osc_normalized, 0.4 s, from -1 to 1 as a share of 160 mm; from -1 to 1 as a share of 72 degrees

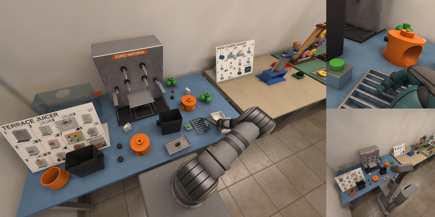R 349 -285 21, 6 53 -85, 100 -3 5, 61, tips 13 3 105, 18 74 106, 4 81 105. Base. Camera 10 130 783, 60 -23 -77, -36 -93 0

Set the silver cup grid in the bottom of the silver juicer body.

[-0.001, -0.002, 0.113, 0.000, 0.000, 0.000, -0.15, 0.004, 0.007, -0.005, 0.000, 0.000, 0.000, 0.000, 0.000, 0.000, 0.000, 0.000, 0.000]
